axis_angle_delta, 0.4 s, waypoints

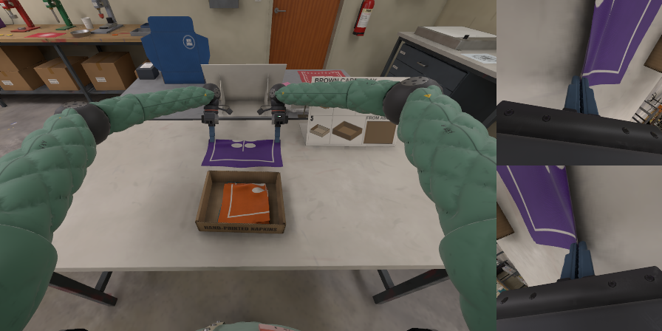R 873 -138 21, -56 1 -83, 83 -1 -56, 2. L 877 170 21, -56 1 -83, -83 1 56, 2. Base. Head 0 45. Camera 149 0 589, 70 0 -71, 0 -100 0

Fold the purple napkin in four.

right position: 0.0 0.0 0.1; gripper: 1.6
left position: 0.0 0.0 0.1; gripper: 1.6
base: 0.0 0.0 0.0
head: 0.0 -0.1
